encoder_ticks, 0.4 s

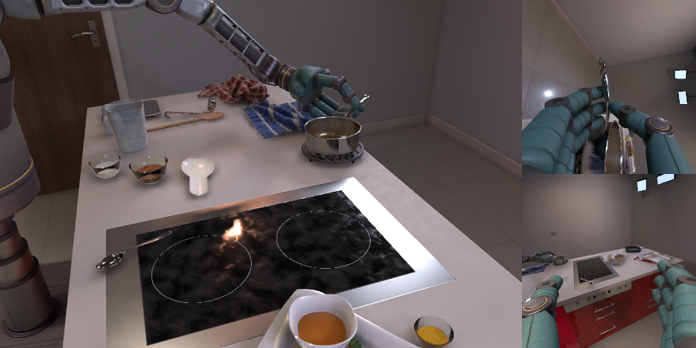R joints 16 35 0 120 75 67 -63, 616 6 380, 21 97 -13, 97 -22 -7, 202, tips 0 -119 232, 37 116 235, 0 116 235, -37 116 235. L joints 111 69 10 48 97 61 32, 21 1213 96, 70 68 -23, 31 1 95, 5, tips 0 17 230, 37 -17 234, 0 -16 235, -37 -21 234. Torso joints 247. Camera 1324 769 633, -87 9 -49, 13 99 -6
2232,2441,2046,3416,2905,2810,1331,202,0,-119,232,37,116,235,0,116,235,-37,116,235,3306,2829,2157,2597,3152,2743,2417,5,0,17,230,37,-17,234,0,-16,235,-37,-21,234,247

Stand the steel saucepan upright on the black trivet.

2231,2440,2046,3416,2905,2810,1331,202,0,-119,232,37,116,235,0,116,235,-37,116,235,3292,2792,2125,2619,3119,2710,2457,24,0,27,231,37,-28,234,0,-26,235,-37,-28,234,247
